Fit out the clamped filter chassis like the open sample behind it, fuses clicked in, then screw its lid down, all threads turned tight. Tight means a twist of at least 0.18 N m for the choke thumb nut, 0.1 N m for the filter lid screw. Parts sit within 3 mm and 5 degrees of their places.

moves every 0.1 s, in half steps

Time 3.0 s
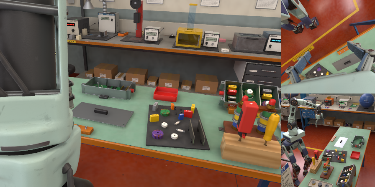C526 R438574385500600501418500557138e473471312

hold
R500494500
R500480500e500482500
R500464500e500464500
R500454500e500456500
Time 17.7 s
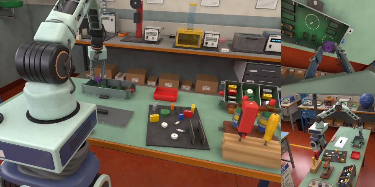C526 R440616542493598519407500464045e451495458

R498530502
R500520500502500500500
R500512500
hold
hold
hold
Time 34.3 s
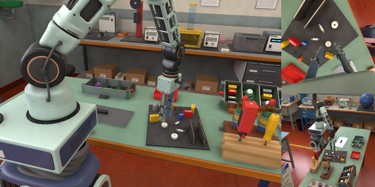C526 R532619440499600501443500418040e496478403

R500536498
R498542500500500498500
R498536500
R500524500
R500510500
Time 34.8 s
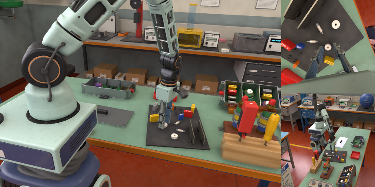C526 R531627440500600501443501418040e499483407

hold
R500500500
R500500500500502498474
hold
R500500500498500500500
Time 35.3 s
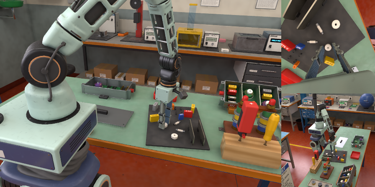C526 R532628440501600501443501418034e499483408

hold
hold
R500500500
hold
hold
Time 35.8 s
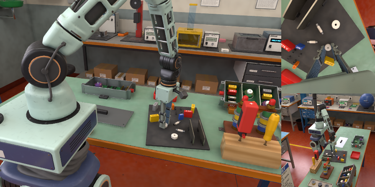C526 R532628440501600500443500418024e499483408

R498484502502498500500
R496466506500496500500
R485446517500486500500
R470436532500474500500
R454444548498460500500
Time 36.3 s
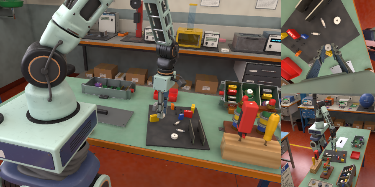C526 R527616445502600501455501411024e493477405

R441462563498450502500
R434476573498444502500
R432482575500442502500
R430484578500440502500
R430484580500438502500
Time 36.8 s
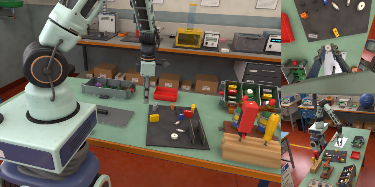C526 R509610465500600499508499400024e487474411

R430484578500440500500
R430484576500440500500
R432484575502440502500
R432486575500440502500
R432486575500440502500
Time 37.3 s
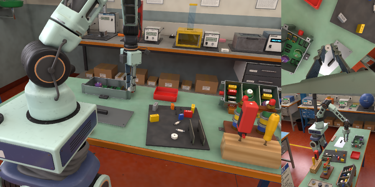C526 R490606487501600499561498421024e485477421

R430484578500440500500
R432484575502442500500
R432484575502442502500
R432486575500440502500
R430488578500440502500
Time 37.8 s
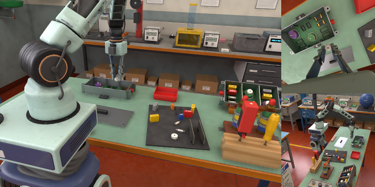C526 R471601507501600498594499466024e483485433

R434500573502444502500
R439518565502448500500
R453542552502460500500
R464556540502470500500
R479560525500480500500
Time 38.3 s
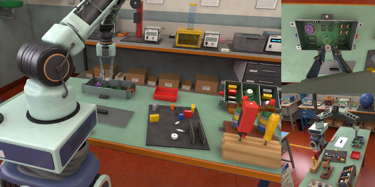C526 R457610522501600498600499505024e479498448

R491552512502490500500
R496536504
R500520500
R500510498
hold
